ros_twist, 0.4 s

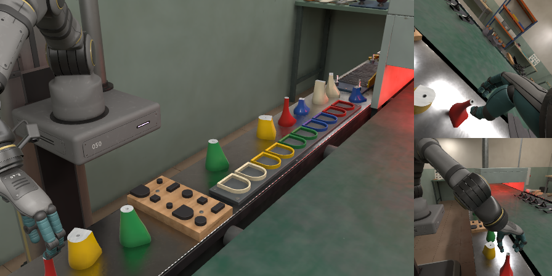R 476 -369 871, 0 0 -100, 100 -2 0, 31, tips 12 17 104, 20 61 105, 5 61 105. Base. Camera 965 -603 1277, -56 70 -44, 78 62 0

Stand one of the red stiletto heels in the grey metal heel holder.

twist: {linear: {x: -0.002, y: -0.002, z: -0.040}, angular: {x: 0.00, y: 0.00, z: 0.02}}
gripper: {position: 0.031}
thumb: {thumb_x: 0.000, thumb_y: 0.000, thumb_z: 0.000}
index: {index_x: 0.000, index_y: 0.000, index_z: 0.000}
middle: {middle_x: 0.000, middle_y: 0.000, middle_z: 0.000}
cmd_vel: {linear: {x: 0.000, y: 0.000}, angular: {z: 0.000}}
